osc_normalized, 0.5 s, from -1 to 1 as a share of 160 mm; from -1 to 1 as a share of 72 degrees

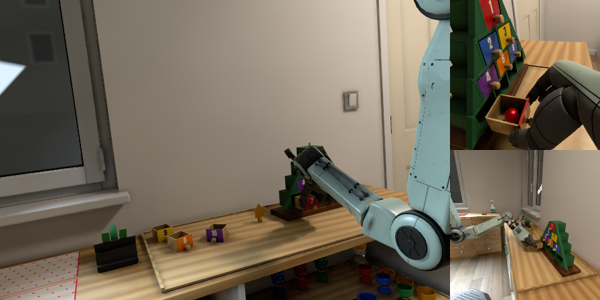R 265 -547 82, 34 -53 -78, -84 -54 -1, 29, tips 19 23 148, 19 89 150, 8 54 76, -13 51 67. Base. Camera 372 508 391, 16 -98 -10, -98 -15 -10

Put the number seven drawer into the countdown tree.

[0.108, -0.154, 0.000, -0.005, 0.005, -0.007, 0.76, -0.006, -0.002, 0.001, 0.000, 0.000, 0.000, 0.000, 0.000, 0.000, 0.000, 0.000, 0.000, 0.000, 0.000, 0.000]
